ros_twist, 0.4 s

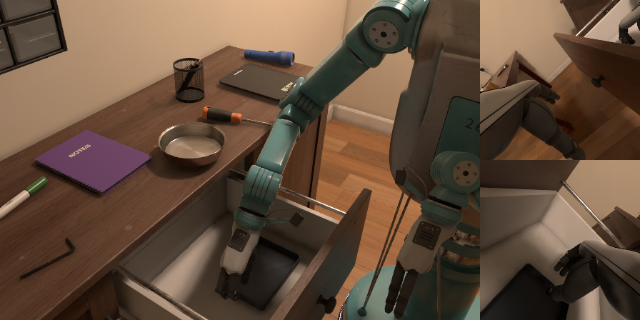R 436 -355 43, 0 -1 -100, 100 1 0, 31, tips 15 24 125, 21 69 126, 4 69 125. L 340 -63 156, -5 0 -100, -100 0 5, 96, tips 15 12 123, 21 -106 124, 4 -106 125. Camera 935 -20 787, -68 -46 -57, -56 83 1

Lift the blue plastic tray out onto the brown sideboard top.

right_twist: {linear: {x: 0.001, y: -0.001, z: -0.012}, angular: {x: 0.00, y: 0.00, z: 0.00}}
right_gripper: {position: 0.030}
right_thumb: {thumb_x: 0.000, thumb_y: 0.000, thumb_z: 0.000}
right_index: {index_x: 0.000, index_y: 0.000, index_z: 0.000}
right_middle: {middle_x: 0.000, middle_y: 0.000, middle_z: 0.000}
left_twist: {linear: {x: 0.000, y: 0.000, z: 0.000}, angular: {x: 0.00, y: 0.00, z: 0.00}}
left_gripper: {position: 0.096}
left_thumb: {thumb_x: 0.000, thumb_y: 0.000, thumb_z: 0.000}
left_index: {index_x: 0.000, index_y: 0.000, index_z: 0.000}
left_middle: {middle_x: 0.000, middle_y: 0.000, middle_z: 0.000}
